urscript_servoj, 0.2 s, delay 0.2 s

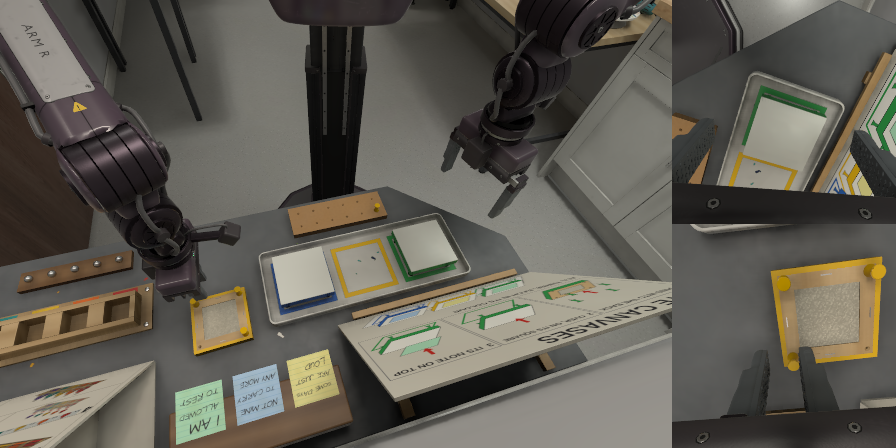R joints 90 38 -117 81 -63 4 30, 530 -244 872, 0 0 -100, 97 25 0, 23. L joints 106 57 -116 123 -74 0 94, 391 227 970, 0 0 -100, 87 50 0, 110. Torso joints 791. Base. Camera 772 -25 1415, -56 3 -83, 2 100 2
servoj([1.5747, 0.6641, -2.0444, 1.4135, -1.0988, 0.0710, 0.5168]) # right
rq_move(201) # right
servoj([1.8429, 0.9876, -2.0275, 2.1390, -1.2959, -0.0025, 1.6379]) # left
rq_move(0) # left
set_torso([0.791])
set_base([0.000, 0.000, 0.0000])

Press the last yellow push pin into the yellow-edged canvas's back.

servoj([1.5851, 0.5999, -1.9925, 1.6417, -1.1547, -0.0189, 0.7852]) # right
servoj([1.8402, 0.9860, -2.0288, 2.1362, -1.2934, -0.0044, 1.6366]) # left
set_torso([0.792])
set_base([0.000, 0.000, 0.0001])
